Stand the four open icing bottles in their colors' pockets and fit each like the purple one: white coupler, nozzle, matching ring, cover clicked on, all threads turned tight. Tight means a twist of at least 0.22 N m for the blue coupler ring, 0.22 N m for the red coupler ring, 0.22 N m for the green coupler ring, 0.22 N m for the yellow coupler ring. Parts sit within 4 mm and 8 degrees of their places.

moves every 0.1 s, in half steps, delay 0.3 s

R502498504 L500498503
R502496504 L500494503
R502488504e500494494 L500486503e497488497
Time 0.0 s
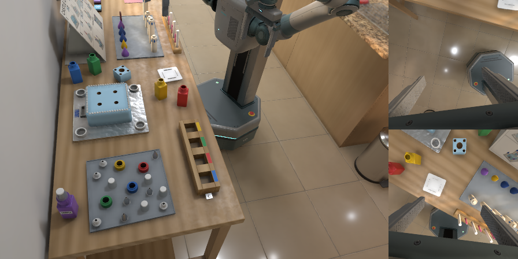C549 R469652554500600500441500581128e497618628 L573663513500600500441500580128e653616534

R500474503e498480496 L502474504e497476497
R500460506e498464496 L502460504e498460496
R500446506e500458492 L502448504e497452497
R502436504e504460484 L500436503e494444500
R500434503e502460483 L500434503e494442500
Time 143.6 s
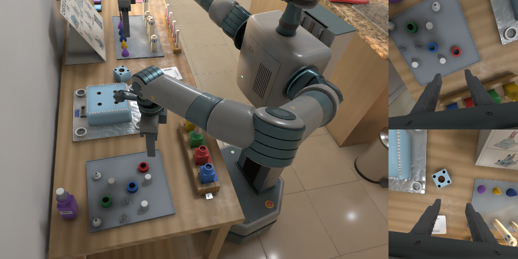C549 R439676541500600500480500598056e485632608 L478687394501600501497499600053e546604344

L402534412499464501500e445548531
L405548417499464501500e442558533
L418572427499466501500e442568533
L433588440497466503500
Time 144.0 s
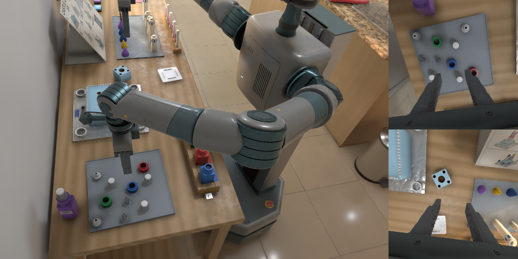C549 R439676541500600500480500598056e485632608 L460690379501600501477500597053e540609347

L459592462497472503500
L479580481497478503500
L493552493497486503500
hold
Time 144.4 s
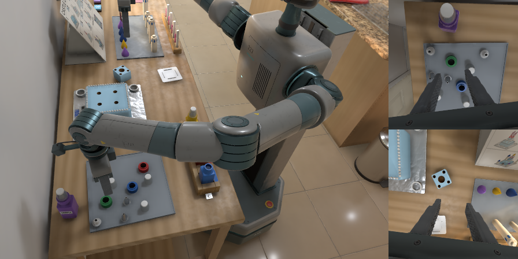C549 R438676541500600500480500598056e485632608 L446702367501600501457500590053e530619352

hold
hold
hold
hold
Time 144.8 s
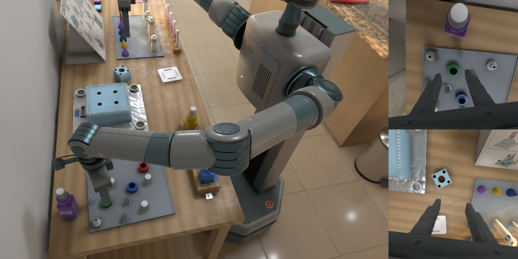C549 R439676541500600500480500598056e486632608 L444710365500600500450500587053e528626353

L504522501500500500497
L504546501
L506564500e492536503
L503564500e489536506
L504552501
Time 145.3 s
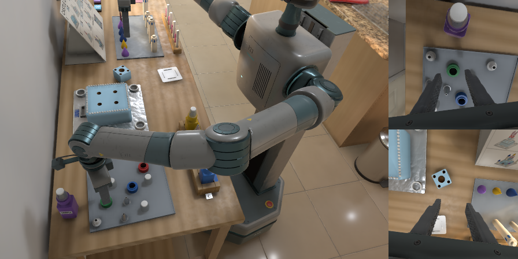C549 R439676541500600500480500598056e485632608 L444712365500600499450500587050e527628353

L504540501
L503522500
hold
hold
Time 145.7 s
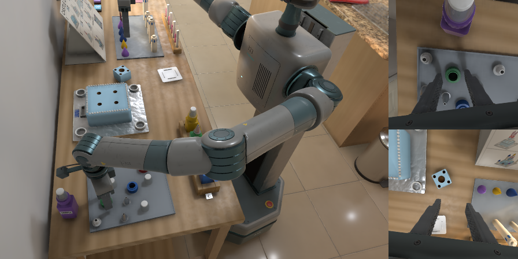C549 R439676541500600500480500598056e485632608 L444722365500600500450500587050e526632353

L503498500501500501460
L503498500500500500460
L504498498500500500460
L503498500500500500490
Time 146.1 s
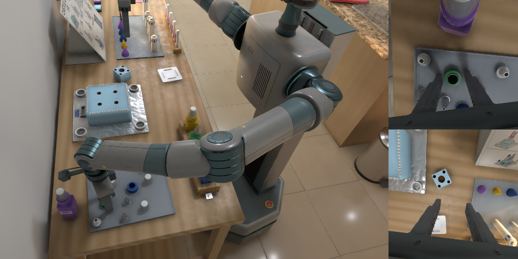C549 R439676541500600500480500598056e485632608 L444725365500600499450501587050e526634353

L503498500500500500490
L503498500500500500490
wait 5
L503472500
L504444501
L512406505501492501500e513444498
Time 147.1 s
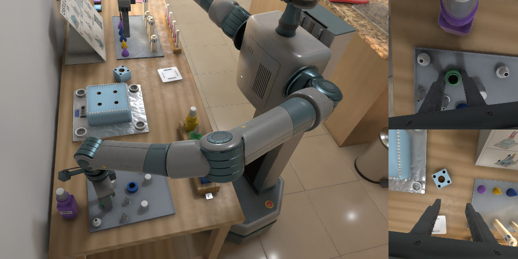C549 R439676541500600500480500598056e485632608 L444725366500600500450500587036e526634353

L525388517500484500500
L542382531500476500500
L560392547500472500500
L576408562501470499500e545422484
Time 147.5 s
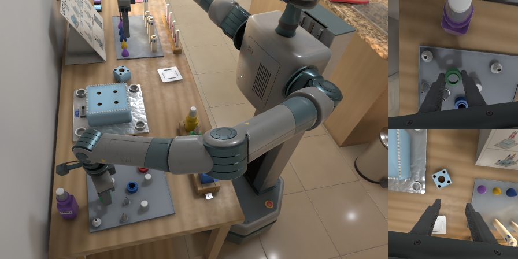C549 R438676541500600500480500598056e485632608 L445715366500600500448500586036e527629352

L589424571501468499500e548424487
L597440578501468499500e548428490
L601452582501468499500e545436493
L604462585501468499500e539442496
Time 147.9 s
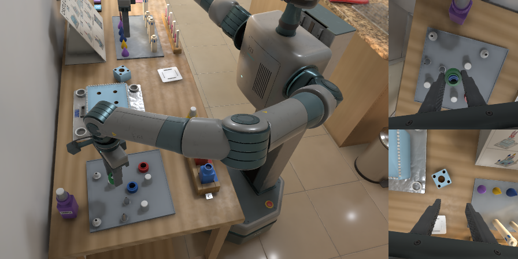C549 R439676541500600500480500598056e486632608 L455698374499600499435500576036e534615349

L605470586501468499500e535446500
L607478588501468499500e533448506
L607484588503468497500e527450512
L608488589503468497500e523450516
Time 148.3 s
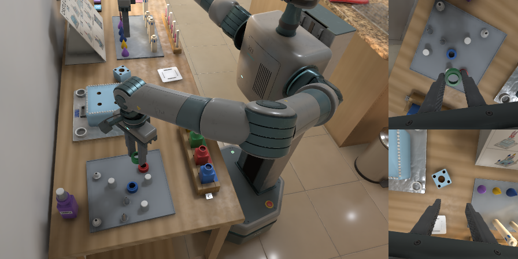C549 R439676541500600500480500598056e485632608 L471690388499600499422500563036e543602348

L608490589501468499500e518450522
L607494591501468499500e514450529
L607498591503468500500e510450536
L607498591503468500500
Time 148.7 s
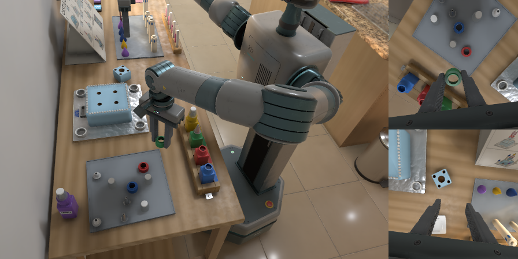C549 R439676541500600500480500598056e485632608 L489687403500600499412500547036e549593349

L605500586501468499500
L589500574501472499500
L570500557501478499500
L542500534
